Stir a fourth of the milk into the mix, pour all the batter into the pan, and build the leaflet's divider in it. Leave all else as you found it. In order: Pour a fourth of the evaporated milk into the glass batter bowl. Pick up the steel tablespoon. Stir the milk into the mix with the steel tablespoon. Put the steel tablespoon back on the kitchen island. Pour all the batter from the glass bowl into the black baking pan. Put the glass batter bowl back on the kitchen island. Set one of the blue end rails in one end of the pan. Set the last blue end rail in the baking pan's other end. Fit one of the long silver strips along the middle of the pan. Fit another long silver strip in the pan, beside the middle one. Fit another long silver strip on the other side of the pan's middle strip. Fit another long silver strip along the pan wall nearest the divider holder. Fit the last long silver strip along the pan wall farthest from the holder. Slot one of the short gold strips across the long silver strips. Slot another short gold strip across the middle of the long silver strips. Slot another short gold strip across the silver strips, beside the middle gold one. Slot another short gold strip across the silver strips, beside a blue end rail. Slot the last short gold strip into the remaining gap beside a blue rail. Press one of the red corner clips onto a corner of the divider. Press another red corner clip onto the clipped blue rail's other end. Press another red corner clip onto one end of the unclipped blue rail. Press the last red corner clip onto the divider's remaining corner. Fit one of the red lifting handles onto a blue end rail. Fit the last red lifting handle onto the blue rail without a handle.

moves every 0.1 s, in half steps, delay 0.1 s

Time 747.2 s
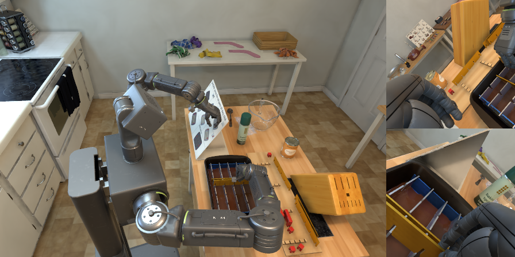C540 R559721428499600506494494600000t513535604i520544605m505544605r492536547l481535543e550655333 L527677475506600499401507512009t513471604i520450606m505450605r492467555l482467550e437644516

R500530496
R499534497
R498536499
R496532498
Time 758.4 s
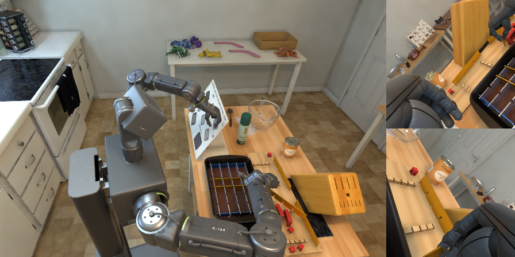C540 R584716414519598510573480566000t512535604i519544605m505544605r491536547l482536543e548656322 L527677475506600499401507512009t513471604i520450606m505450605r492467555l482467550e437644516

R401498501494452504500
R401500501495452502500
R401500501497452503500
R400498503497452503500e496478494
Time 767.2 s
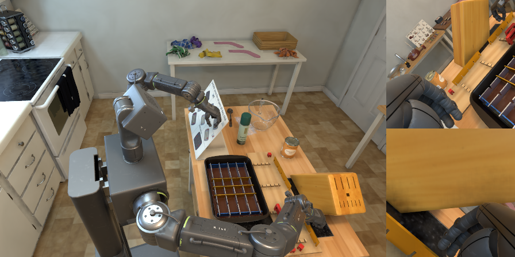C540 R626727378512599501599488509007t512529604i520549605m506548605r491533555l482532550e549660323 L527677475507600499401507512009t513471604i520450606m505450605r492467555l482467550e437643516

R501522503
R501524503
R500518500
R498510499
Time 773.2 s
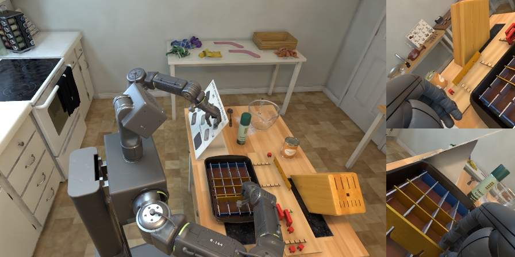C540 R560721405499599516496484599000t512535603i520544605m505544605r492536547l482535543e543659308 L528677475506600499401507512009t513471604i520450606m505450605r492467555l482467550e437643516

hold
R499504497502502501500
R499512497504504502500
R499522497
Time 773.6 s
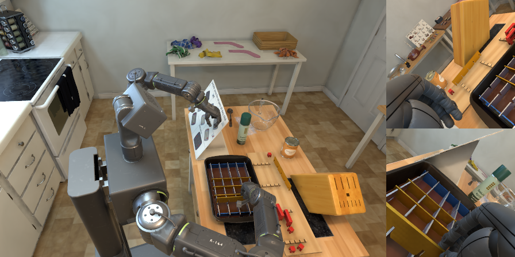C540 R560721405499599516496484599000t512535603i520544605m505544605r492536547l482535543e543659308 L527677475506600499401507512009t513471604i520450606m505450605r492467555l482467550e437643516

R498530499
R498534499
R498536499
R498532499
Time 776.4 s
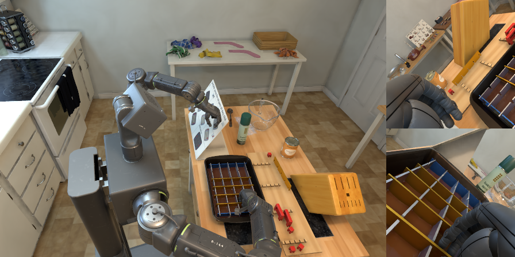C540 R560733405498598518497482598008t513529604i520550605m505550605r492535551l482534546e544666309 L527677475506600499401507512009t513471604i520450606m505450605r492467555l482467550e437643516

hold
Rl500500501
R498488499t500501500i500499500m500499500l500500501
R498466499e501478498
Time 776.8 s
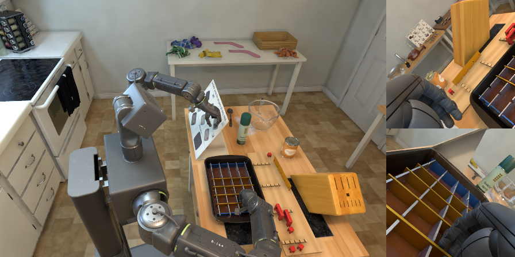C540 R560733405498598518497482598008t512529605i520550605m505550605r492534555l482533549e544666309 L527677475506600499401507512009t513471604i520450606m505450605r492467555l482467550e437643516

R503440497500504500500
R513416495500512500500
R526418492500522500500
R539442491499534502500
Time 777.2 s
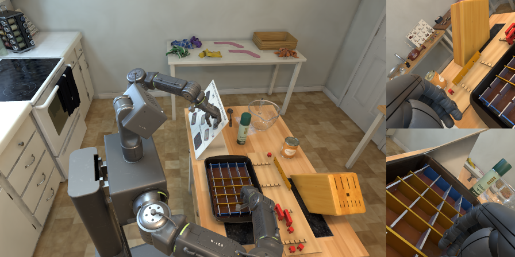C540 R561725405499598518500482598007t513530605i520549605m505549605r492534555l482533550e543661308 L528677475506600499401507512009t513471604i520450606m505450605r492467555l482467550e437643516

R549472489497542501500
R553488489497546501500e501456512
R553494489497546501500
R553496489498546499500
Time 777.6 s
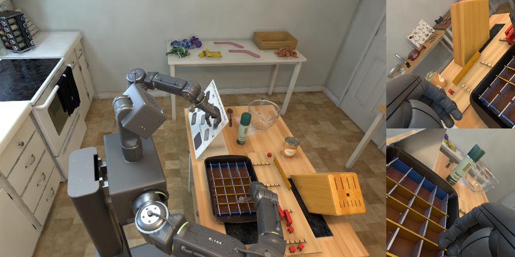C540 R569717403502599516522484596006t513530605i520549605m505549605r492534555l482533550e542653307 L527677475506600499401507512009t513471604i520450606m505450605r492467555l482467550e437643516

R554498487498546499500
R556498488498546499500
R556498488500548500500
R556496488500548500500
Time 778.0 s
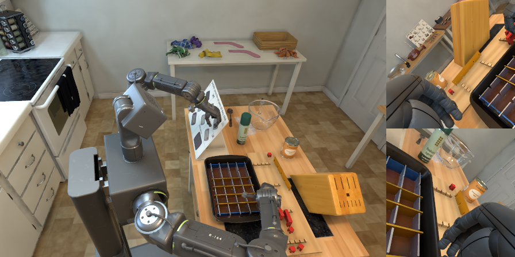C540 R579717401506599514547485587006t513530605i520549605m505549605r492534555l482533550e543651309 L527677475506600499401507512009t513471604i520450606m505450605r492467555l482467550e437643516

R556496488498548499500
R556496488498548499500
R556498488498548499500e511504525
R554498487498548499500e513504530
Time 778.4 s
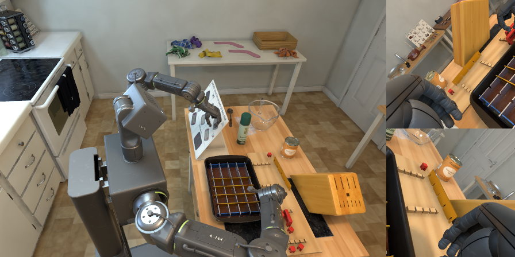C540 R589717400509599511570486570006t512530605i520549605m505549605r492534555l482533550e544654310 L528677475506600499401507512009t513471604i520450606m505450605r492467555l482467550e437643516

R556498488497546501500
R555498490497546501500
R553498489497546501500
R553498489498548499500
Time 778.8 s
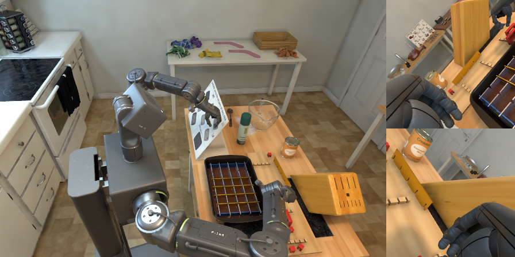C540 R599716398511599508586487549006t512530605i520549605m505549605r492534555l482533550e546654315 L527677475507600499401507512009t513471604i520450606m505450605r492467555l482467550e437643516

R554498487498548499500
R556498488497548501500
R544498489497538501500
R525498494498524499500
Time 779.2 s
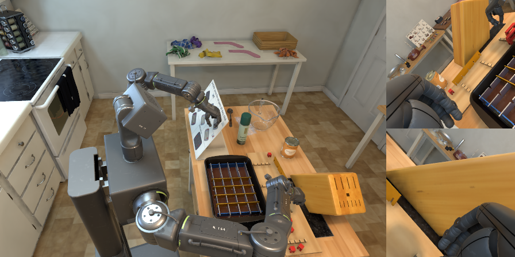C540 R609716396512599503597488523006t513530605i520549605m505549605r492534555l482533550e548655323 L527677475506600499401507512009t513471604i520450606m505450605r492467555l482467550e437643516

hold
hold
R499500497500500500500
hold
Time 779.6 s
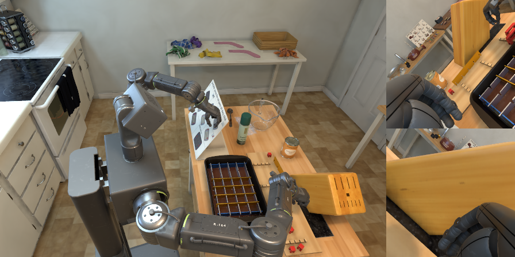C540 R613716395512599501598488513006t513530605i520549605m505549605r492534555l482533550e549656326 L527677475506600499401507512009t513471604i520450606m505450605r492467555l482467550e437643516

hold
B500501500
B502507500
R496498498 B504518500
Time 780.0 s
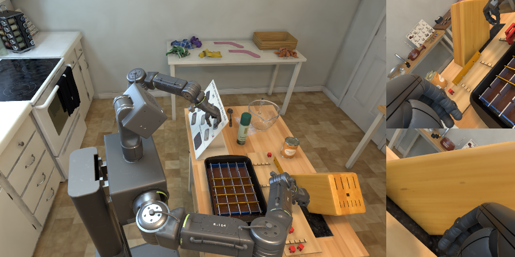C540 R613716395512599502598488513006t513530605i520549605m505549605r492534555l482533550e549656326 L528677475506600499401507512009t513471604i520450606m505450605r492467555l482467550e437643516

B507531499
B510542499
B512550499
B512555500
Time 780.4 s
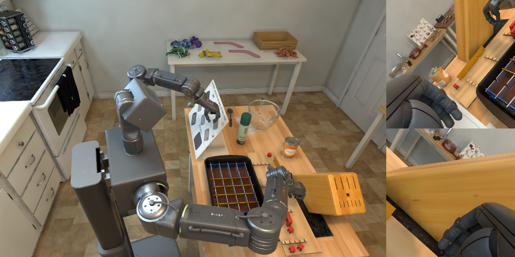C540 R611716406512599502598488513006t513530605i520549605m505549605r492534555l482533550e548656338 L527677486506600499401506512009t513471604i520450606m505450605r492467555l482467550e436643528

B512556500
B512553499
B512547499
B510539499
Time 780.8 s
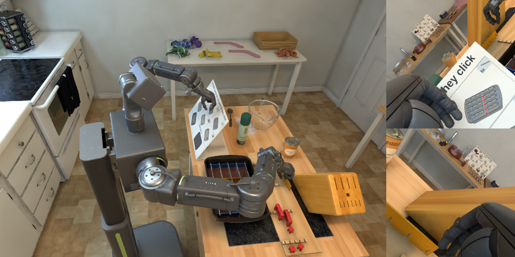C540 R609716431512599501598488513006t513530605i520549605m505549605r492534555l482533550e545656362 L524677511507600499401507512009t513471604i520450606m505450605r492467555l482467550e433643552

B506529500
B503516500
hold
hold
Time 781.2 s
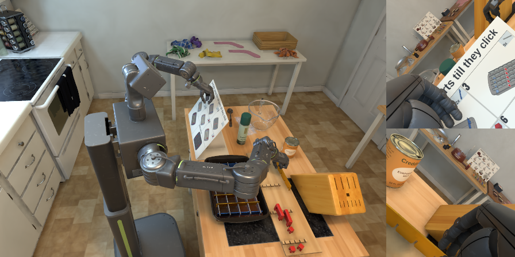C540 R608716445512599501598488513006t513530605i520549605m505549605r492534555l482533550e544656374 L523678525506600498401507512009t513471604i520450606m505450605r492467555l482467550e433643566

hold
hold
hold
hold
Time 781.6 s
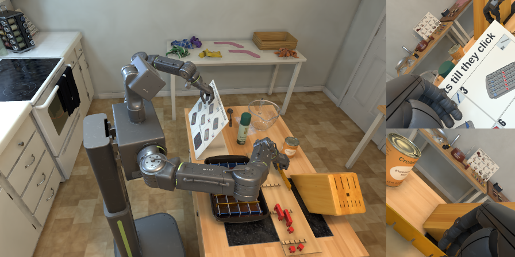C540 R608716443512599502598488512006t513530605i520549605m505549605r492534555l482533550e544656375 L523677523506600499401507513009t513471604i520450606m505450605r492467555l482467550e433643566

hold
hold
hold
hold
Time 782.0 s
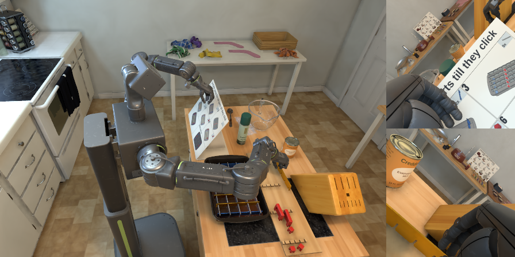C540 R608716444512599501598488513006t513530605i520549605m505549605r492534555l482533550e544656375 L523677524507600499401507512009t513471604i520450606m505450605r492467555l482467550e432643566

hold
hold
R534516506
R567534512
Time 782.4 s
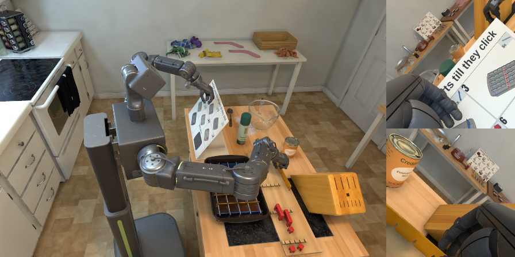C540 R608716444512599501598488513006t513530605i520549605m505549605r492534555l482533550e544656375 L523677524506600499401507513009t513471604i520450606m505450605r492467555l482467550e432643566

R571554512500502500500
R553562508
R527546503
hold
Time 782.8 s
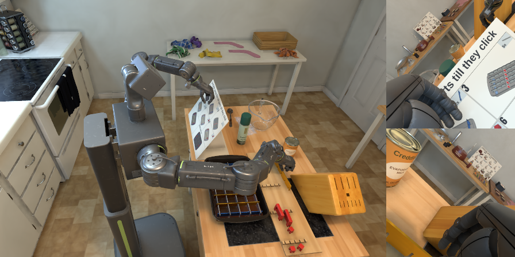C540 R618724446511599501599489512006t513530605i520549605m505549605r492534555l482533550e546662384 L523677524506600499401507512009t513471604i520450606m505450605r492467555l482467550e433643566

hold
hold
R498500499
hold
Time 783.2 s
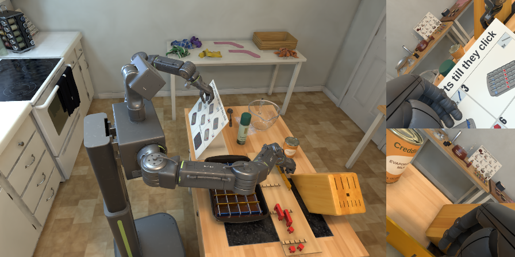C540 R620727446512599501599488512006t513530605i520549605m505549605r492534555l482533550e546664385 L523677524507600499401507513009t513471604i520450606m505450605r492467555l482467550e432643566

R498506499
R498516499
R499524497
R499526497e501512513
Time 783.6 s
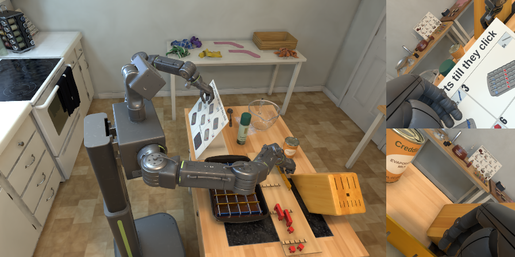C540 R620728446512599501599488512006t513530605i520549605m505549605r492534555l482533550e546665386 L523677524506600499401507513009t513471604i520450606m505450605r492467555l482467550e432643566

R498520499
hold
hold
hold
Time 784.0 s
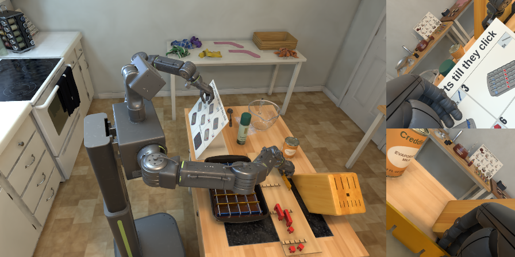C540 R620732446512599501599488512006t513530605i520549605m505549605r492534555l482533550e546666387 L523677524506600499401507513009t513471604i520450606m505450605r492467555l482467550e432643566

R497498497
hold
Rt500504500i500497500m500497500
Rt500506500i500495500m500495500
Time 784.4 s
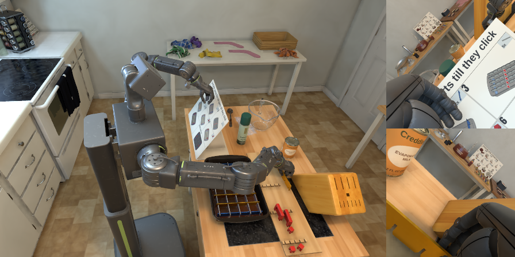C540 R620732446512599501599488512006t513530605i520549605m505549605r492534555l482533550e546666387 L523677524506600499401507513009t513471604i520450606m505450605r492467555l482467550e432643566

Rt500506500i500495500m500495500
Ri500495500
Rt502517493i498493497m499493496r500500499l500500499
Rt505532482i496486492m499486491r500500498l500500498
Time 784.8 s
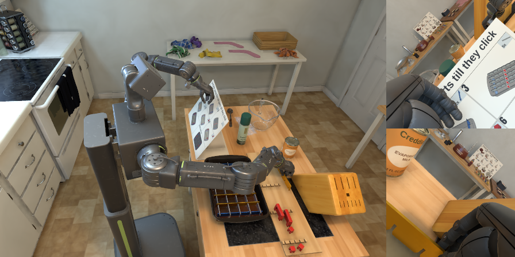C540 R620732446512599501599488512000t512533606i521546606m505546606r492534555l482533550e546666387 L523677524506600499401507513009t513471604i520450606m505450605r492467555l482467550e432643566

Rt507541471i494481488m498481487
Rt507539472m499481487r500500497l501500498
Rt507539472i493480489m499480486l501501498
Rt507538473r500500498
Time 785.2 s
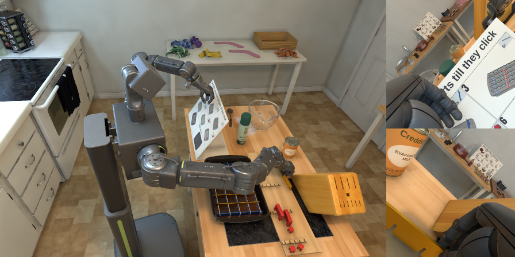C540 R620732446512599501599488512000t512536604i521545605m505545605r492534553l482533548e546666387 L523677524506600499401507513009t513471604i520450606m505450605r492467555l482467550e432643566

Rr500500498l500500498
hold
Ri495478488m498480487r500500498l500500498
R498484499
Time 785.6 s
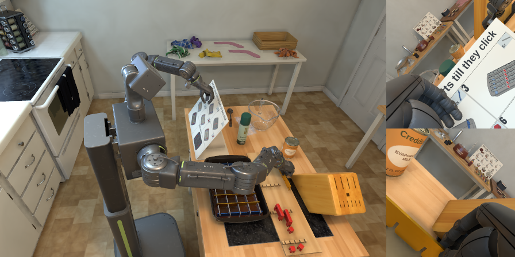C540 R620732446512599501599488512000t513536604i520545605m506545605r492533551l482533546e546666387 L523677524506600499401507513009t513471604i520450606m505450605r492467555l482467550e432643566

R498458499
R495426498500498500500r499501498l500501499
R487402499500494500500
R474406499500482500500e498448466
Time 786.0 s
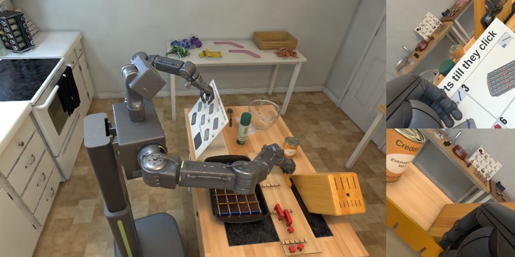C540 R620727446512599501599488512000t513536604i520545605m505545605r492534549l482534544e546664385 L523677524506600499401507513009t513471604i520450606m505450605r492467555l482467550e432643566

R454438499502470501500
R440472502499460502500t506538474r500501499l500501499
R431492502499454502500
R431498502499452502500
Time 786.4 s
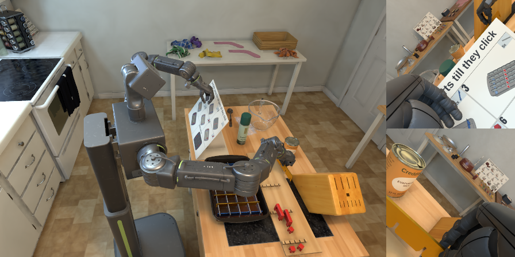C540 R614714447512599503596488526000t513536604i520545605m505545605r491534548l482535543e545656377 L523677524507600499401507513009t513471604i520450606m505450605r492467555l482467550e432643566

R429500501501450503500
R429500503501450503500
R429500503501452503500e487490461
R429500503499452502500
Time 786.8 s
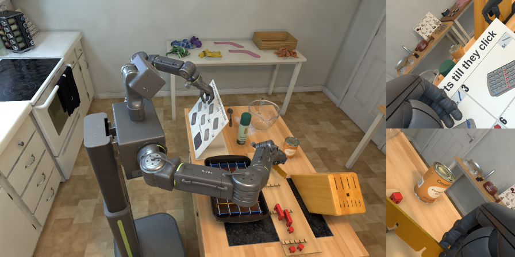C540 R602714448510599506584488552000t513536604i520545605m505545605r492535547l482535543e542656368 L523677524506600499401507513009t513471604i520450606m505450605r492467555l482467550e432643566

R430498504499452502500
R429500503499452502500
R430498504501452503500
R428500505501450503500
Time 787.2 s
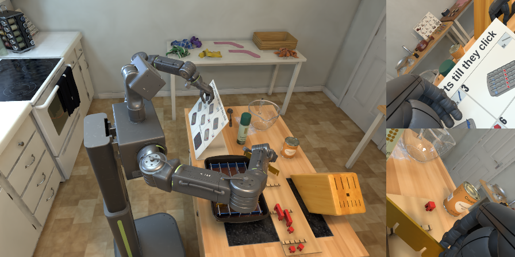C540 R590714448508599507567489574000t512536604i520545605m505545605r492535547l482535543e540654362 L523677524506600499401507513009t513471604i520450606m505450605r492467555l482467550e432643566

R430500504501450503500
R430500506499450502500
R430500504499452502500
R428500505499452502500
